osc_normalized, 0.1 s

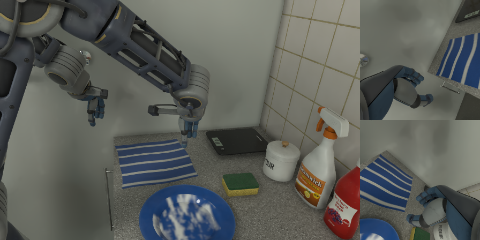R 659 -277 166, 0 1 -100, 90 44 1, 38, tips 13 15 104, 18 65 105, 3 67 105, -10 66 102. L 590 -5 172, 0 1 -100, -90 -44 0, 37, tips 13 -16 104, 18 -65 105, 3 -66 105, -10 -66 102. Camera 119 -580 537, 77 46 -45, 53 -85 4

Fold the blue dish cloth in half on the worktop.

[0.114, 0.081, -0.100, 0.000, -0.004, 0.092, 0.00, 0.000, 0.000, 0.000, 0.000, 0.005, -0.006, 0.000, 0.000, 0.000, 0.000, 0.000, 0.000, 0.045, -0.048, -0.102, 0.001, -0.002, 0.094, 0.00, 0.000, 0.000, 0.000, 0.000, -0.005, -0.006, 0.000, 0.000, 0.000, 0.000, 0.000, 0.000]
